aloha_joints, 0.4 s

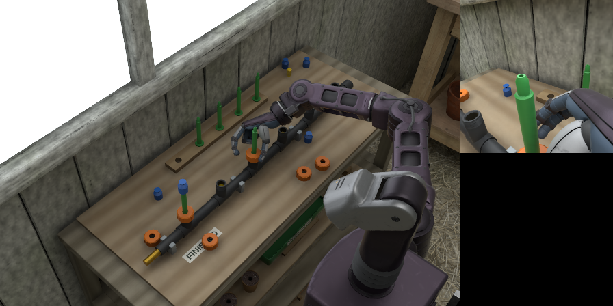R joints 81 68 -93 81 143 -52 -18, 503 -255 975, -26 66 -71, 93 36 -1, 49, tips 11 3 104, 20 65 105, 5 65 105, -8 34 55, -18 33 50. Torso joints 662. Base. Camera -64 437 1960, 45 -50 -74, -74 -67 1
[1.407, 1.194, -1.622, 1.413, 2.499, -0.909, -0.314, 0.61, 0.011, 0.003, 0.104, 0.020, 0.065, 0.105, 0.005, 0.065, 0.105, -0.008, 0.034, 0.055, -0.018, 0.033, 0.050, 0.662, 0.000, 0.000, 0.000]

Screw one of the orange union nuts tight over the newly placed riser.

[1.377, 1.302, -1.601, 1.519, 2.499, -0.898, -0.328, 0.40, 0.015, 0.020, 0.104, 0.020, 0.065, 0.105, 0.005, 0.066, 0.105, -0.008, 0.034, 0.055, -0.018, 0.033, 0.050, 0.662, 0.000, 0.000, 0.001]
